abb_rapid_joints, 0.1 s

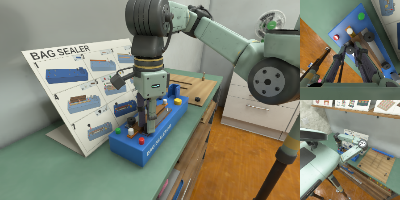R joints 39 109 -74 134 -66 89 46, 496 175 89, 0 -1 -100, 79 -62 1, 23. Torso joints 608. Base. Camera 323 460 323, 46 -77 -45, -86 -51 0
MoveAbsJ [38.7,108.5,-73.7,134.0,-65.8,88.7,45.7], vmax, fine, tool0;
g_MoveTo 22.9;
Set_torso [608.1];
Set_base [0.0,0.0,0.0];

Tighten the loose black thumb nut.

MoveAbsJ [38.9,108.9,-73.9,133.6,-65.4,88.5,75.5], vmax, fine, tool0;
g_MoveTo 16.6;
